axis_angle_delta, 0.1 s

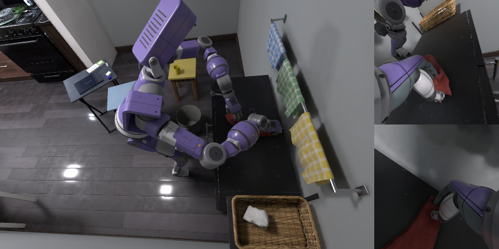R 649 -91 819, 2 13 -99, 99 12 4, 23, tips 16 32 123, 21 66 125, 4 74 125, -12 68 121. L 454 18 818, 0 0 -100, -52 85 0, 45, tips 15 -17 124, 21 -77 125, 4 -77 125, -12 -77 122. Base. Camera 338 -596 1750, -14 52 -84, 99 3 -15

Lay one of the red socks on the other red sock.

right position: 0.3 -0.1 0.0; gripper: 2.5; thumb: -0.1 -0.1 0.0; index: 0.0 0.0 0.0; middle: 0.0 -0.1 0.0; ring: 0.0 -0.3 0.0
left position: -0.2 0.2 -0.1; rotation: 0.39 0.72 -0.58 0.1; gripper: 4.4; thumb: 0.0 0.0 0.0; index: 0.0 0.1 0.0; middle: 0.0 0.0 0.0; ring: 0.0 -0.1 0.0
base: 0.0 0.0 0.0
